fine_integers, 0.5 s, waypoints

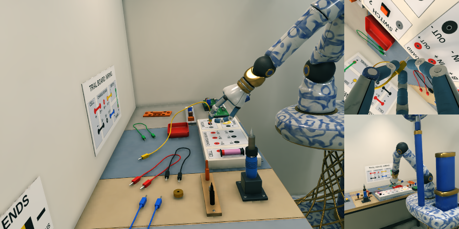R 502 123 905, 68 -18 -71, -7 95 -31, 14, tips 0 -13 150, 17 10 147, -10 8 148. Base. Camera 617 1077 1234, 4 -95 -31, -100 -2 -8
50183,12266,90531,-2381,23710,-3451,1382,0,-1279,14955,1666,963,14690,-984,803,14807,0,0,0

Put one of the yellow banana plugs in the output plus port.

49666,11903,88741,-2341,23739,-3490,0,0,-571,14670,1695,972,14701,-321,-148,14322,-1,9,0
